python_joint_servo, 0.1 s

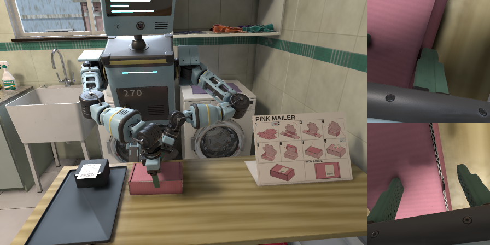R joints 97 -8 -95 48 92 -80 -31, 518 76 856, -15 7 -99, 99 -4 -15, 74. L joints 74 45 -85 128 42 -62 -5, 385 79 850, 30 -42 -86, -95 -6 -30, 0. Torso joints 460. Base. Camera 1302 138 1440, -91 6 -40, 7 100 -2
right.servo_j([1.693, -0.136, -1.659, 0.846, 1.605, -1.404, -0.549])
right.gripper.move(0.074)
left.servo_j([1.284, 0.788, -1.476, 2.228, 0.737, -1.075, -0.090])
left.gripper.move(0.000)
torso.move(0.460)
base.move(0.000, 0.000, 0.000)

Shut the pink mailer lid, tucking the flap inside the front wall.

right.servo_j([1.685, -0.134, -1.661, 0.847, 1.599, -1.396, -0.550])
